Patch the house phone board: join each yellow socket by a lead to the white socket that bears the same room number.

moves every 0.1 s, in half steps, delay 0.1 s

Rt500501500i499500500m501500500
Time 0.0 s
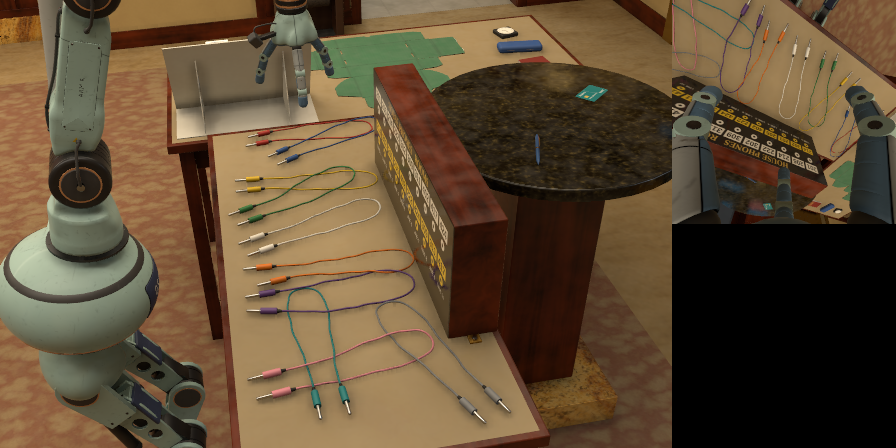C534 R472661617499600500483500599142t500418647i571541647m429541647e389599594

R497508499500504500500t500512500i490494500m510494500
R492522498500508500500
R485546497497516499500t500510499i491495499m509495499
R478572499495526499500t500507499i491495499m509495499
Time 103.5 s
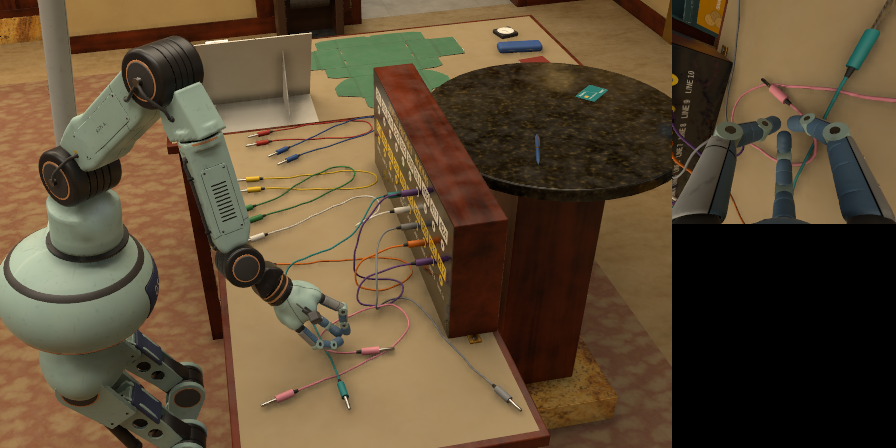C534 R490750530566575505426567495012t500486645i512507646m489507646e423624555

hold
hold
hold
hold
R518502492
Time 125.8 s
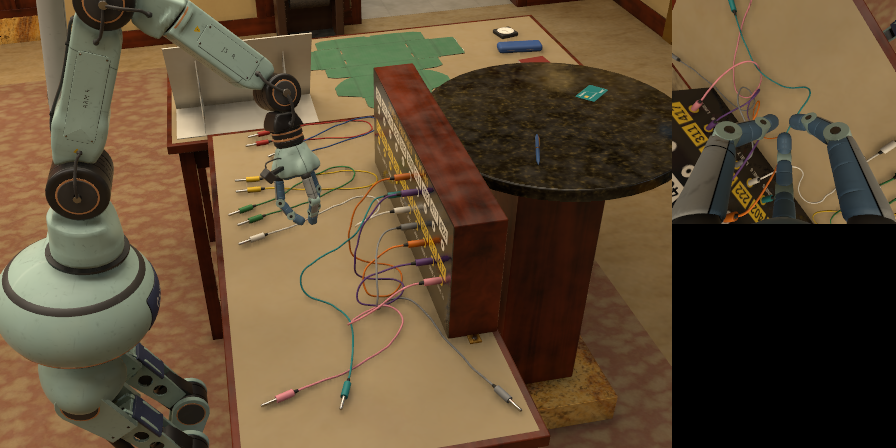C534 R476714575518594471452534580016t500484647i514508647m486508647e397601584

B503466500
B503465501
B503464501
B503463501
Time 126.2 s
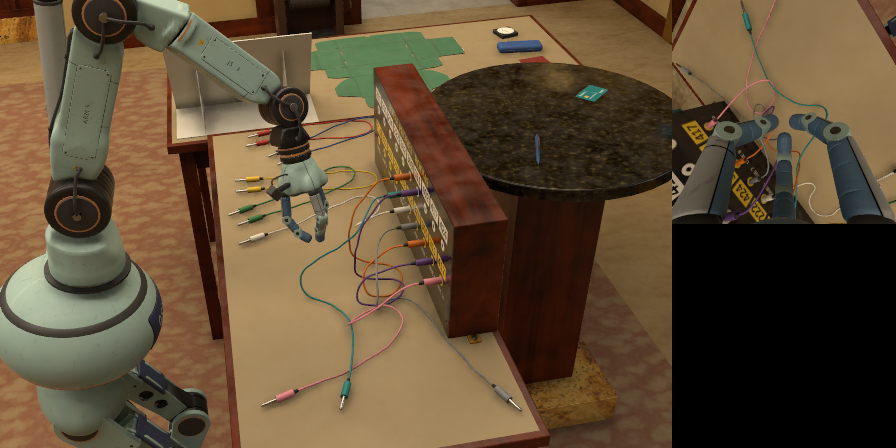C534 R480714560518594471451534580016t500484647i514508647m486508647e401601569

B503461500
B503463500
B503464500
B503465501
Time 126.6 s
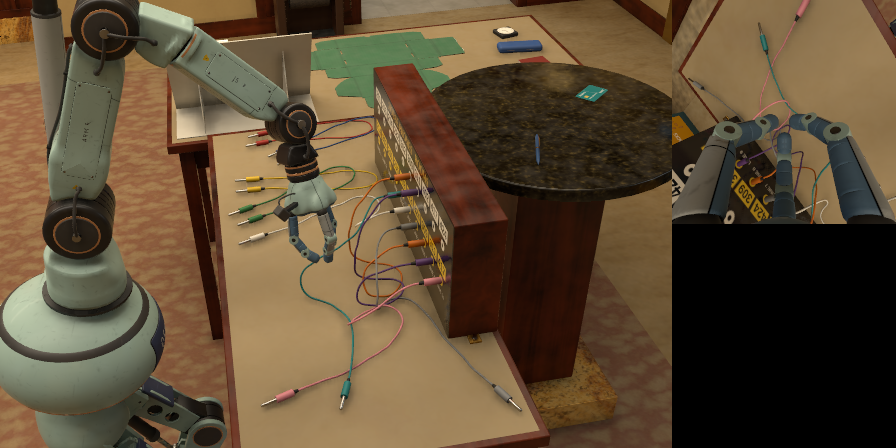C534 R484714544518594471451534580016t500484647i514508647m486508647e405601554

B503466501
B503470501
B503473500
B502477500
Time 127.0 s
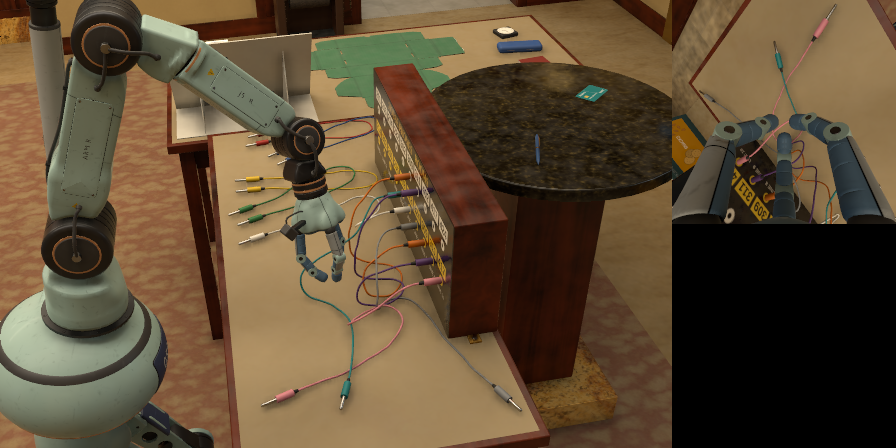C534 R487714531518594471451534580016t500484647i514508647m486508647e409601540

B502480500
B501484500
B501489500
B500493500
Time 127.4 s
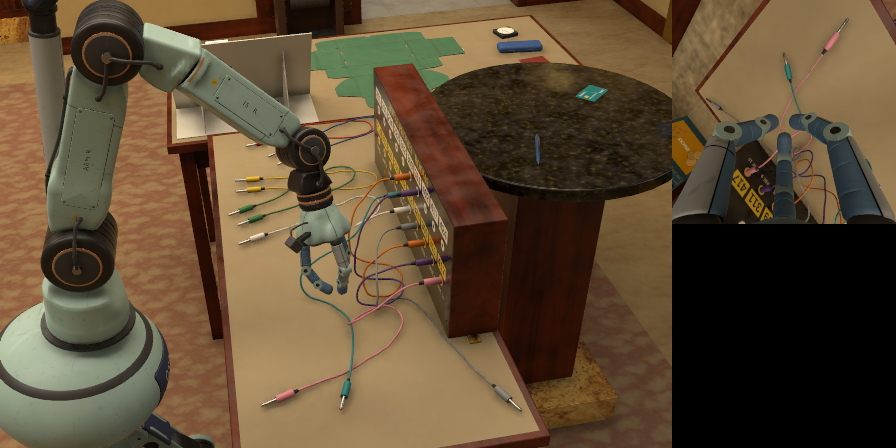C534 R490714523518594471451534580016t500484647i514508647m486508647e411601531

hold
hold
hold
hold
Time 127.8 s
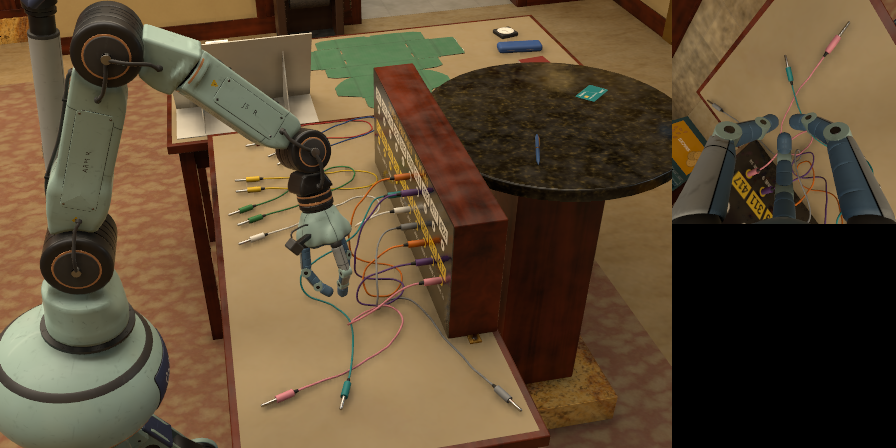C534 R490714522518594471451534580016t500484647i514508647m486508647e411601529

hold
hold
R503508501496508498500
R507518500494516497500
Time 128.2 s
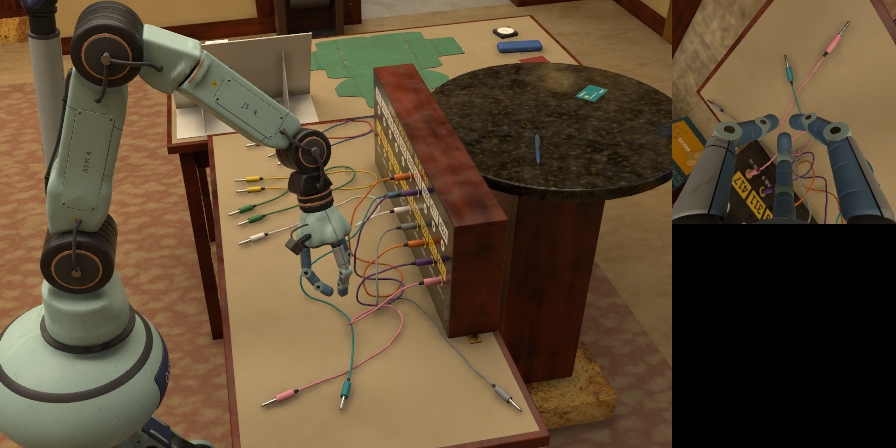C534 R490714522518594470452534581016t500484647i514508647m486508647e411601529

R514532501487528494500
R519546501482540492500
R523556503477550493500
R527562503473554493500
